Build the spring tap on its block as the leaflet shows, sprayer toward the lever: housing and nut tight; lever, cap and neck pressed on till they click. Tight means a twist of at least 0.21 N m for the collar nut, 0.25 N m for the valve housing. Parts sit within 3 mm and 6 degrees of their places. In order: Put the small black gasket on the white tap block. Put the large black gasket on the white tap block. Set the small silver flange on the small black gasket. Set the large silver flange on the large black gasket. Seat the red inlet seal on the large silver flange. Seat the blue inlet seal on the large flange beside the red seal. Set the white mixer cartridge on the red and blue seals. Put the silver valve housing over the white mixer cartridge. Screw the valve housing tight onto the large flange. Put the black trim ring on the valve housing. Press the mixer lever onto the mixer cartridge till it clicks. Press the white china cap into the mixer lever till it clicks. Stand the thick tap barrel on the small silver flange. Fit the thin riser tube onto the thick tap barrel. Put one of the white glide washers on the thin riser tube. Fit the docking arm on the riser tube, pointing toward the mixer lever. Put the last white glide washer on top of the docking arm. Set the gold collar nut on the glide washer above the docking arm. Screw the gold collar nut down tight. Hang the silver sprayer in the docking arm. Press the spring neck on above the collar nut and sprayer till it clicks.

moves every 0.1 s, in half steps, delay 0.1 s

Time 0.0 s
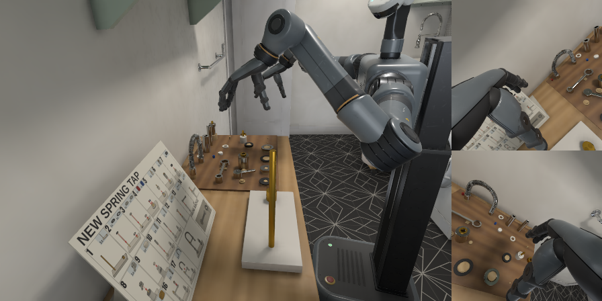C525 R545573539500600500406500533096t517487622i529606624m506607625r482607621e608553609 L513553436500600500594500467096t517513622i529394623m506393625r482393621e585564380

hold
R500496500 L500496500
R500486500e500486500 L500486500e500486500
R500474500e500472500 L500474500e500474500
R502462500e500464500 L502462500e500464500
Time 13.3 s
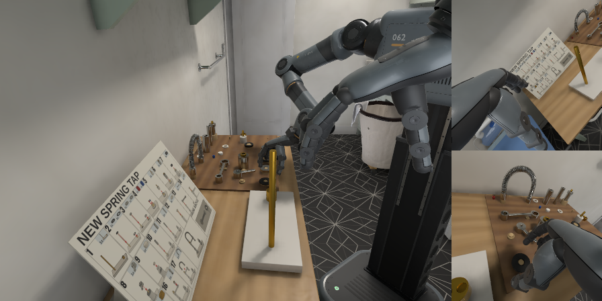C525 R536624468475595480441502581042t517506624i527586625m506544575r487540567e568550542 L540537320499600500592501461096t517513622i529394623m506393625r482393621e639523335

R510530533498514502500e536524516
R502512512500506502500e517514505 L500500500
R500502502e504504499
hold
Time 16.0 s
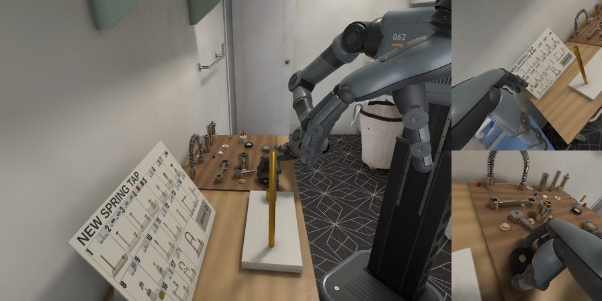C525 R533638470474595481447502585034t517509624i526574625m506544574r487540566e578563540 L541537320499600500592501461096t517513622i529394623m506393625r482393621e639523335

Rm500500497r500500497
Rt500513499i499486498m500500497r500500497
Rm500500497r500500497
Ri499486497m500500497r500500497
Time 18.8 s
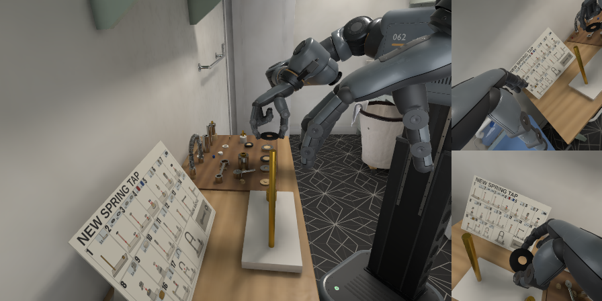C525 R525564409499595468400502509029t516513623i526572625m506545564r486543557e549547510 L540537320499600500592501461096t517513622i529394623m506393625r482393621e639523335

R490458416498464500500e478472447
R490482416500464500500t504513499e486486448
R491502422500466500500e496504448
R495518440498474500500e501508465
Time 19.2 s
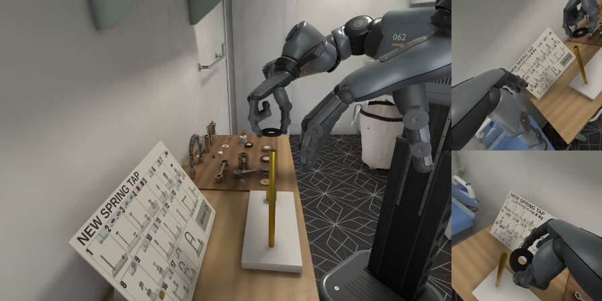C525 R523559391508595470402502481030t518513623i526572625m506545564r486543557e545544497 L541537320499600500592501461096t517513622i529394623m506393625r482393621e639523335

R497522462498484502500
R497514484
R499506496498498500500t501513499
hold
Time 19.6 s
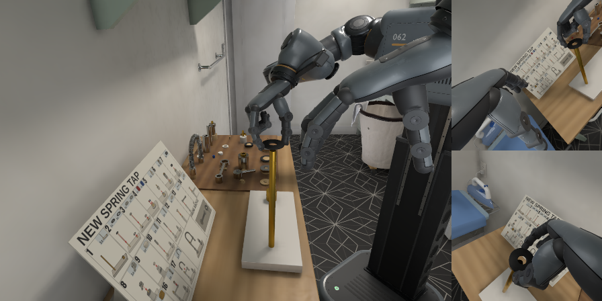C525 R523562386510595470404501474030t518513624i526572625m506545564r486543557e546545495 L540537320499600500592501461096t517513622i529394623m506393625r482393621e640523335

hold
R500510500
R500518500
R500524500
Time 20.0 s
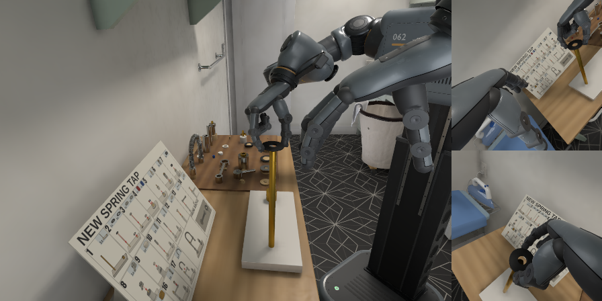C525 R523564386510595470404501474030t517513624i526572625m506545564r486543557e546546495 L540537320499600500592501461096t517513622i529394623m506393625r482393621e639523335

R500528500
R500546502
R500566502
R498578500
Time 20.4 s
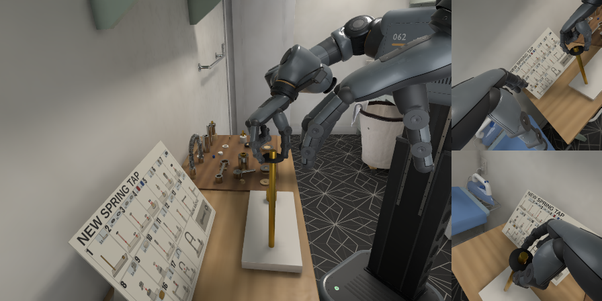C525 R523574386510595470404501474030t518513624i526572625m506545564r486543557e548550497 L541537320499600500592501461096t517513622i529394623m506393625r482393621e640523335

R498584500e514526510
R500588502e514526510
R500588502e518528507
R498586500e519528502
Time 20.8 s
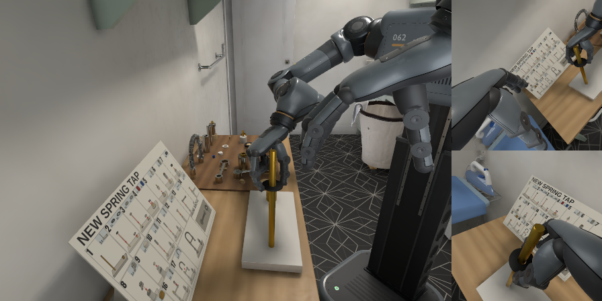C525 R523593385510595470404501474030t518513624i526572624m506545564r486543557e552556498 L541537320499600500592501461096t517513622i529394623m506393625r482393621e639523335

R498588502e520528500
R500588502e520528498
R498588500
R498588500
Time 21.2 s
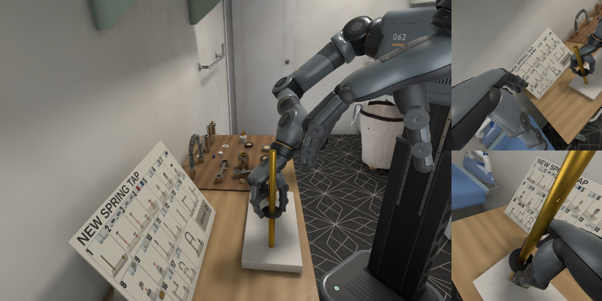C525 R523613385510595470404502473030t518512624i526571624m506545564r486543557e556562498 L541537320499600500592501461096t517513622i529394623m506393625r482393621e639523335

R498584502
R500578502
R500566500e514516487
R498548502
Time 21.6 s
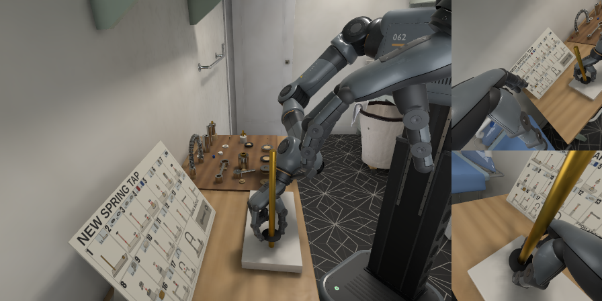C525 R523630385510595470404501473030t518512624i526571624m506545564r486543557e561567495 L541537320499600500592501461096t517513622i529394623m506393625r482393621e639523335

R498526500t500511499i499491498
R500514502t500504500i500497500
Rt501500500i500501500
Rt500498500i500501500
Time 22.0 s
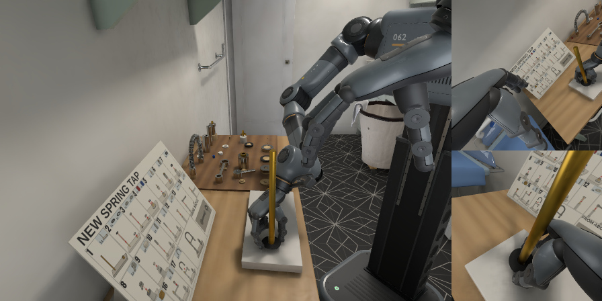C525 R523633385510595469404501473031t518512624i526573625m506545564r486543557e561568494 L541536320499600500592501461096t517513622i529394623m506393625r482393621e639523335

Rt500497500i500501500
Rt499497500i500502500
Rt499494500i501508500m500500502r500499501
Rt498490500i501512500m500499505r500499505
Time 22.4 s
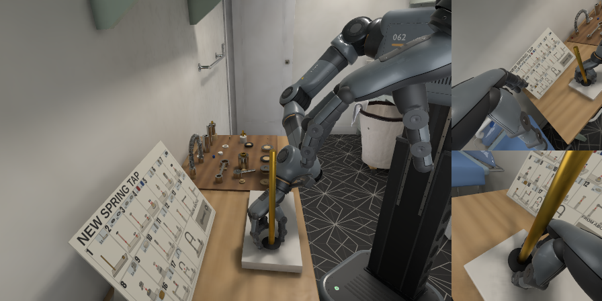C525 R523633386510595469404501473034t519511623i526576625m506545564r486543557e561568494 L541537320499600500592501461096t517513622i529394623m506393625r482393621e639523335

Rt498489500m500498507
Rt497489500m500499508r500499505
Rt497490499r500499505
Ri500501500m500500504
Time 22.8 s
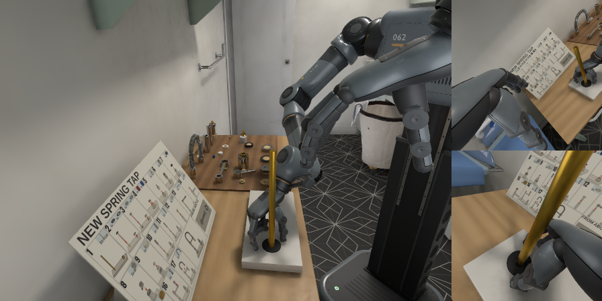C525 R523633385510595469404502473046t518503624i527585625m506544573r487541563e561568494 L540537320499600500592501461096t517513622i529394623m506393625r482393621e639523335

R502506502m500500502r500499504
Rt497496499
Rt497498499
Rt497498500
Rt497499500
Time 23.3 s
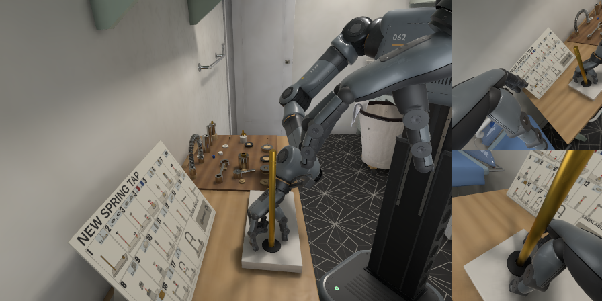C525 R523633385510595469404502474048t517501623i527586625m506544574r487540567e561568494 L541537320499600500592501461096t517513622i529394623m506393625r482393621e639523335

Rt497500500
Rt497500500
Rt497501500
hold
R501502504t497502500
R496486513
R492466524500504500500t498502500i500502500
R496450542498512500500t501503500
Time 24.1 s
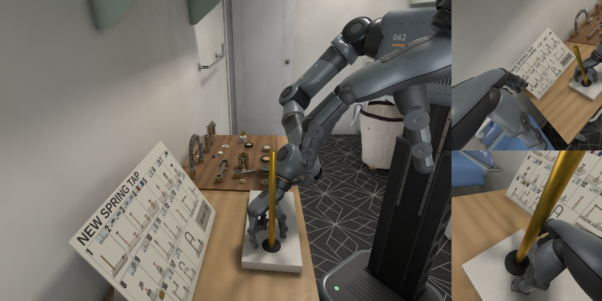C525 R522629388510595469403502475046t514503623i527586625m506544574r487540567e560567498 L540537320499600500592501461096t517513622i529394623m506393625r482393621e639523335

R504444562498522500500t502502500
R510444573496530499500e506494564
R514448575496534499500
R514456575498536498500
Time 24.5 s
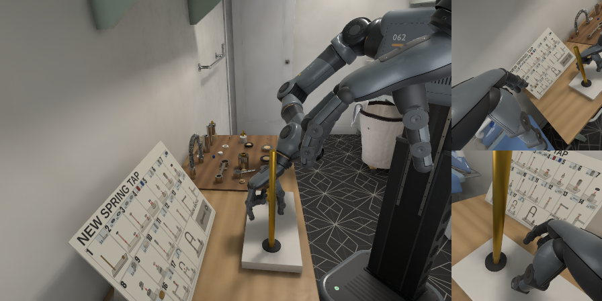C525 R523617403503594465400502496045t516505623i527588625m506544574r487540567e562566511 L541537320499600500592501461096t517513622i529394623m506393625r482393621e639523335

R514464575498536500500
R516474574498536500500
R516484574498538498500e524504542
R518498574498538500500e528504539
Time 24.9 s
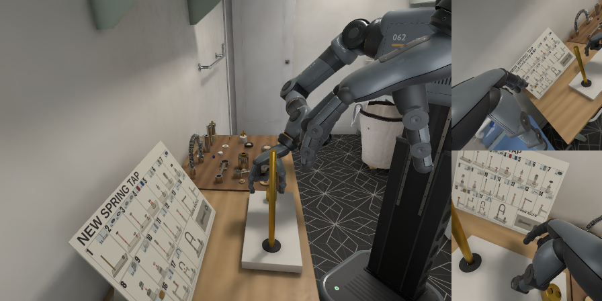C525 R526611420493593463403503524045t516505624i527588625m506544574r487540567e568567522 L540537320499600500592501461096t517513622i529394623m506393625r482393621e639523335

R518508574498536500500e534508538
R520514573498536500500e537510536
R520516573498538502500e537510534
R520516572498538502500e538508529
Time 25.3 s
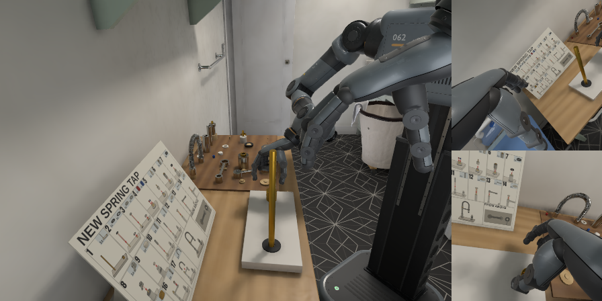C525 R530614436482592464413502550045t516505624i527588625m506544574r487540567e576569530 L540537320499600500592501461096t517513622i529394623m506393625r482393621e639523335

R520518572498538500500e538506529
R520518572498536500500
R518518572498536502500
R518516572498538502500
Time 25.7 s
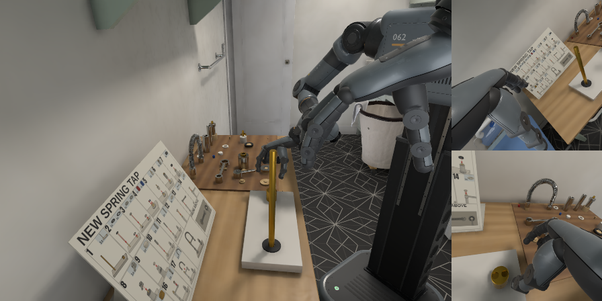C525 R534617452472591469430503572045t516505623i527588625m506544574r487540567e585570537 L541537320499600500592501461096t517513622i529394623m506393625r482393621e639523335

R520516572498538502500
R520516570498536502500e556512518
R520518570498536502500e575522510
R518518572499536504500e588526503
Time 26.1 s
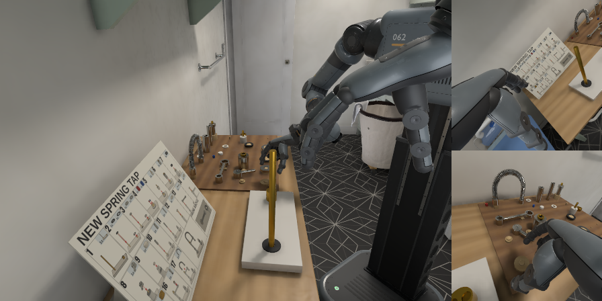C525 R538621468463590476453504588045t516505623i527588625m506544574r487540567e598573541 L540537320499600500592501461096t517513622i529394623m506393625r482393621e639523335

R518516572501536504500e591524497
R520516572501536504500e590520489
R518516570501536504500e586516483
R518518570500538502500e585516476
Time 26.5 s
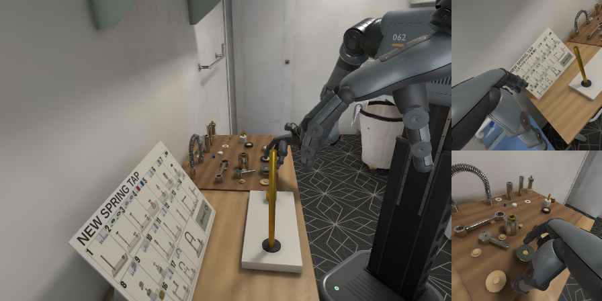C525 R541624485456589487479504598045t516505623i527588625m506544574r487540567e618577540 L541537320499600500592501461096t517513622i529394623m506393625r482393621e639523335

R518518570499538504500e581514468
R518516570501536504500e576512463
R518516570501536504500e569510456
R517516568501536504500e562508449
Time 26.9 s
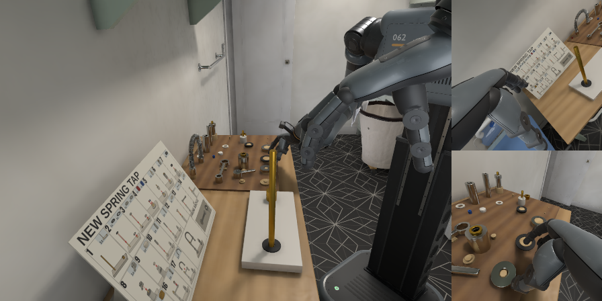C525 R545628501452588500507504600045t516505623i527588625m506544574r487540567e635579531 L541537320499600500592501461096t517513622i529394623m506393625r482393621e639523335

R517514566501534504500e545506459
R512510553501526504500
R509510537502520502500
R506506519
